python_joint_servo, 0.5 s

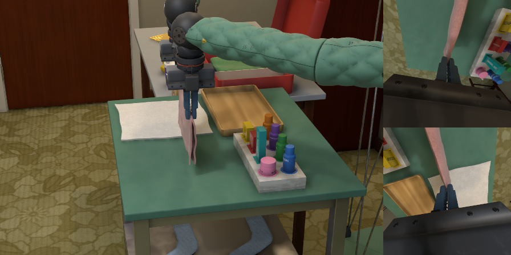R joints 77 21 -102 89 77 -73 -15, 776 45 166, 1 0 -100, 100 -5 1, 4. L joints 50 42 -62 96 61 -91 -47, 786 246 166, 0 0 -100, -100 6 0, 4. Torso joints 901. Camera 1026 1652 805, -15 -89 -43, -98 17 -1
right.servo_j([1.351, 0.358, -1.780, 1.552, 1.344, -1.277, -0.265])
right.gripper.move(0.004)
left.servo_j([0.865, 0.735, -1.082, 1.673, 1.058, -1.586, -0.825])
left.gripper.move(0.004)
torso.move(0.901)

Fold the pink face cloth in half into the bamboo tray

right.servo_j([1.361, 0.555, -1.811, 1.745, 1.311, -1.256, -0.293])
right.gripper.move(0.001)
left.servo_j([0.842, 0.644, -1.114, 1.781, 1.003, -1.646, -0.615])
left.gripper.move(0.001)
